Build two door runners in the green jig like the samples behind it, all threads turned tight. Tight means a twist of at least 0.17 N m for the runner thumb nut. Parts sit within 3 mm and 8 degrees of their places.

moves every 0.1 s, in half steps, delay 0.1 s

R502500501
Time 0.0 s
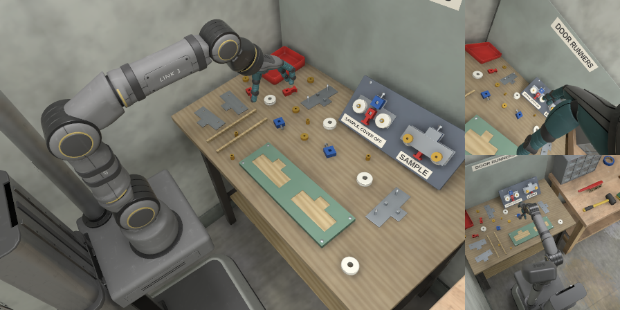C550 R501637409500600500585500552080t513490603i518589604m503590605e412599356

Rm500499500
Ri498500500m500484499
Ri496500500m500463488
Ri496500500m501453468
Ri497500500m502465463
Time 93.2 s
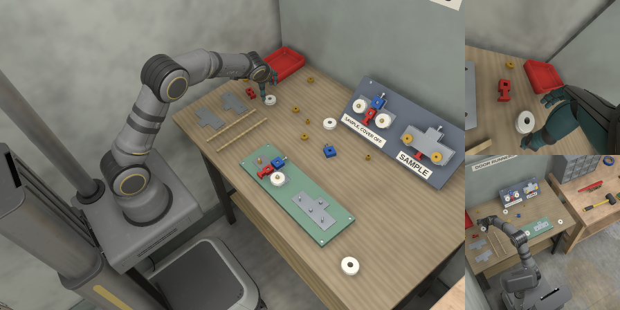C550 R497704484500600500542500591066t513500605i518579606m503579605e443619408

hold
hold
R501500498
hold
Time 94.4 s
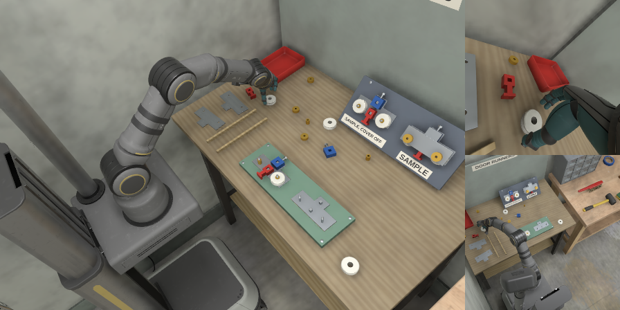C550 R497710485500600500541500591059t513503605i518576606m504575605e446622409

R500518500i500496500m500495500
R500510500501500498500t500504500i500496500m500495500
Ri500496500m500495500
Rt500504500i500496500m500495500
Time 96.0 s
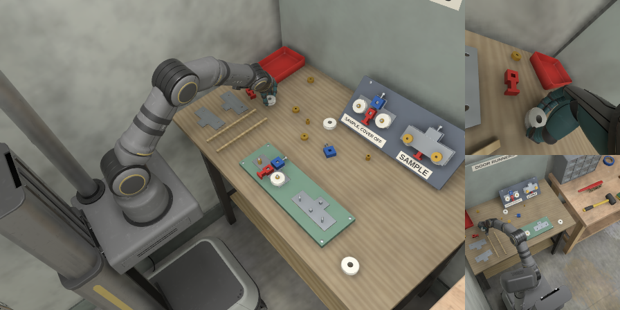C550 R497713485500600500541499591034t513514604i518560605m503561605e447623409

R500438500
R499424491499500502500
R496422475
R494438445496500505500
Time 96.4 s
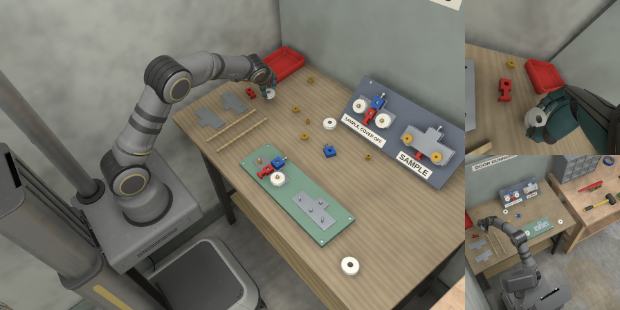C550 R497704484500600500541500591033t513513604i519559605m503560605e444619408

R490460409495500507500
R487480378494500511500
R484492356493500512500
R482498343491500512500
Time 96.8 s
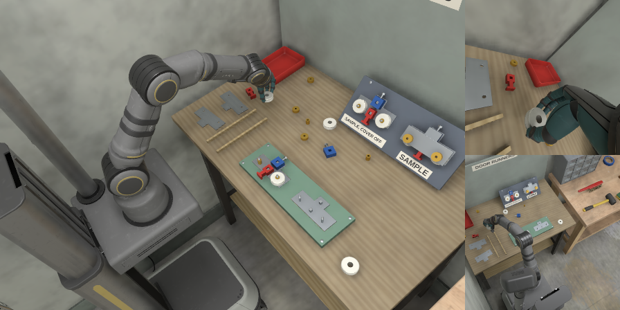C550 R495697469496600498541503591033t513513604i519559605m503560605e439612400

R482500338491500512500
R481502336491500514500
R481502336491500514500
R480500344493500514500
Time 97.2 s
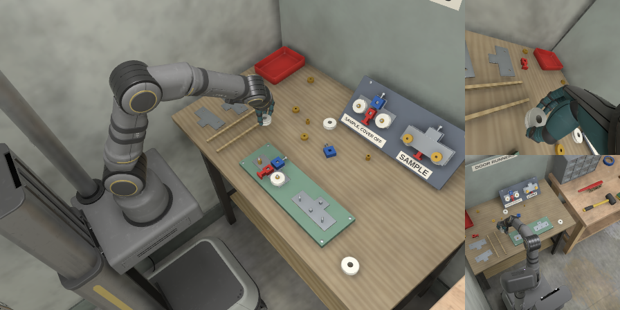C550 R492697442490599494541510591033t513513604i519559605m503560605e433606388

R483500360493498512500
R487502389494498511500
R492510423
R495516456
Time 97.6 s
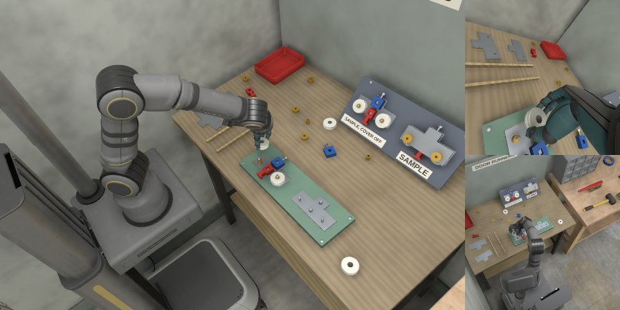C550 R489697420484598490540516591033t513513604i519559605m503560605e428603382

R497522480
R499522491
R501514498
hold
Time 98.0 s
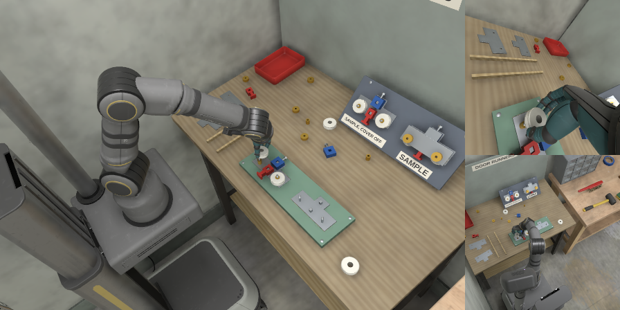C550 R488700416482598489539517591033t513513604i519559605m503560605e428603380

hold
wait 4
R498500499
R495502496
R491504495
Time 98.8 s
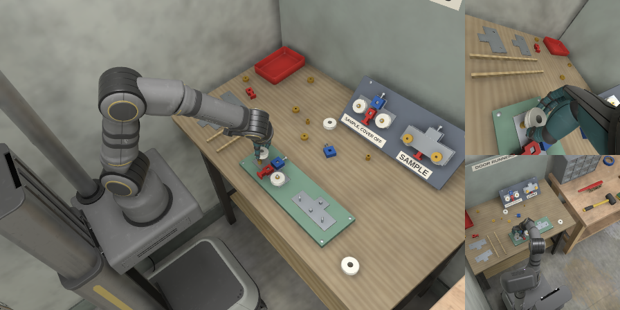C550 R488701416483598489539517590033t513513604i519559605m503560605e429603380

R491504495
R492506497t504531491i498480493m501488496
R496508499
R500510500
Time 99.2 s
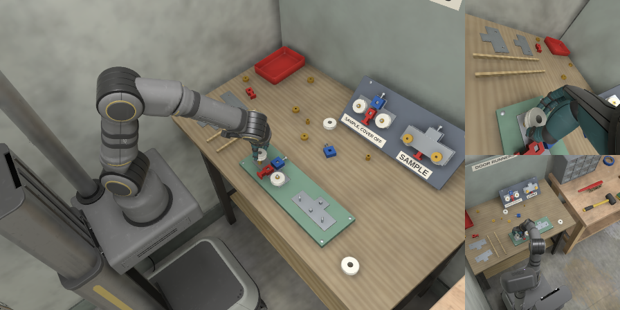C550 R486702416483598489539517590033t513513604i518559605m503560605e428603380

R500512500
R500512500
R500512500
R500512500
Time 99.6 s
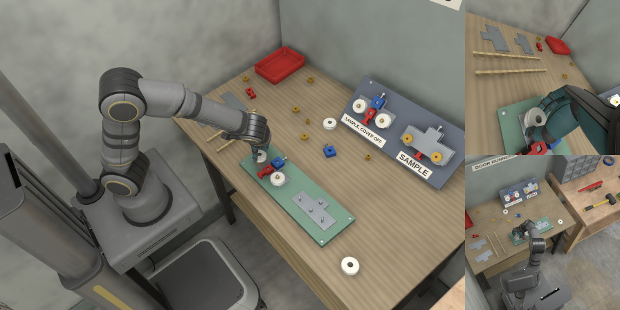C550 R486704416483598489539517590033t514513604i518559605m503560605e429603380

R500512500
Rt501531491
R500506500
R501504498
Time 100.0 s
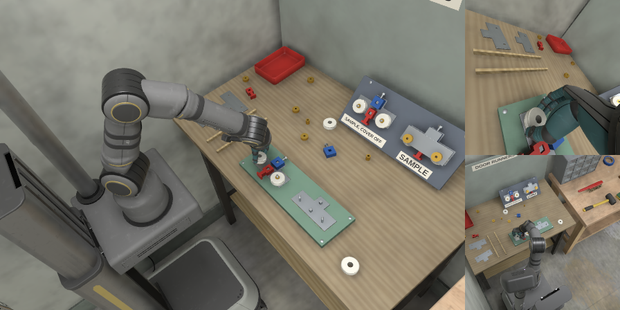C550 R486706416482598489539517590033t514513604i518559605m503560605e430604380

R499504497
hold
R496502499501500498500
R496502499505500491500
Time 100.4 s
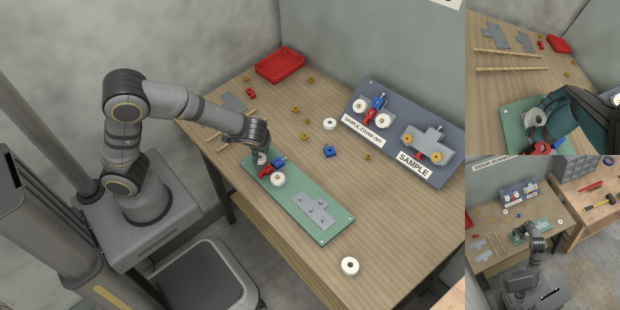C550 R486706415483598489539517590033t514513604i518559605m503560605e431604380

R495502496510500484500
R497502497514500479500
R497504497514500478500
R499506497514500479500
